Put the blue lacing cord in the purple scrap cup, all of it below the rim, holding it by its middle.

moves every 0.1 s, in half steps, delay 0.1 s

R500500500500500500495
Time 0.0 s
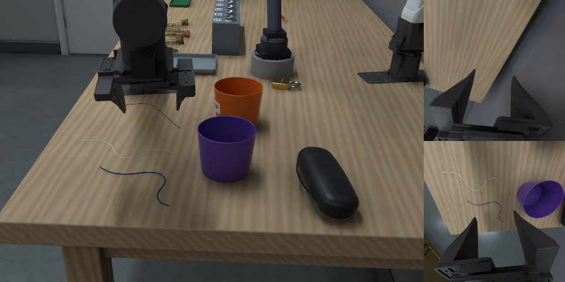C529 R480578413501600502599499515075 L622572458498600503599501515075

R501504493496520500500
R503510481490552497491
R505520470488590496500
R500532463490624496492
R497534460490648496500
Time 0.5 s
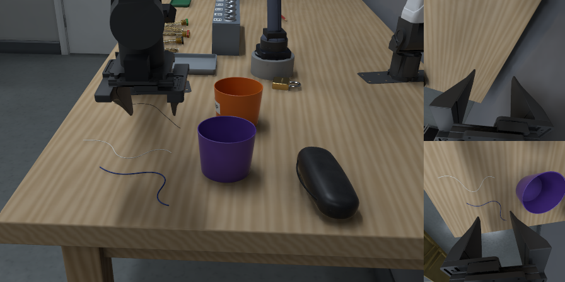C529 R480580411501600501600499497053 L622572458498600503599501515075

R498532458490658496491
R501532459490664496500
R502530462488664496492
R498526464488666496500
R494526468487666499500
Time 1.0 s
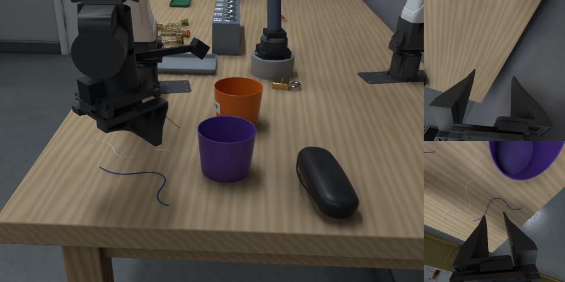C529 R479589408501600500566499425036 L622572458498600503599501515075

R490526474489658500500
R492528486494642500500
R493524494496618501500
R495518498496588501500
R496508495494562502500
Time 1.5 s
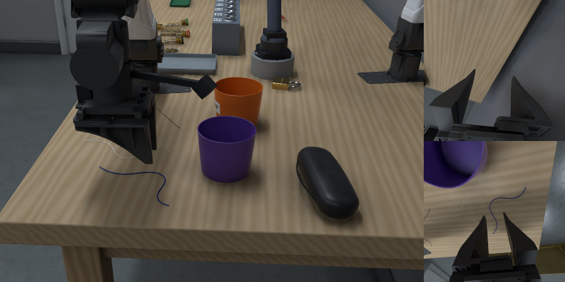C529 R479596408500600501497501400036 L622572458498600503599501515075

hold
hold
R496490491
R495490493494508502492
R501498497492502501500
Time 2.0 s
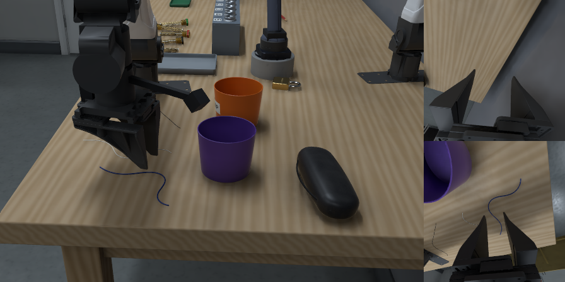C529 R479597408500600500477500403028 L622572458498600503599501515075

R511512500486496503493
R514524503484494502500
R518534508
R515534505488494503500
R509532501492496501500
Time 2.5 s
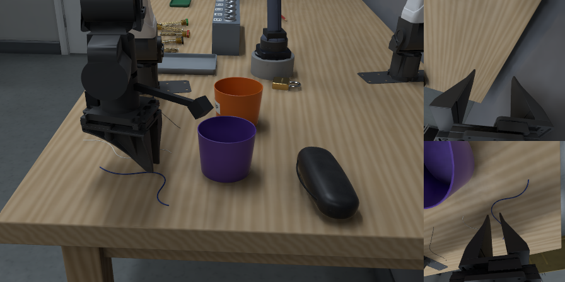C529 R481603411499600498479498402021 L622572458498600503599501515075

R502526499494498502500
R500520500497498503479
R499518503
R500520511503498503500
R498520512
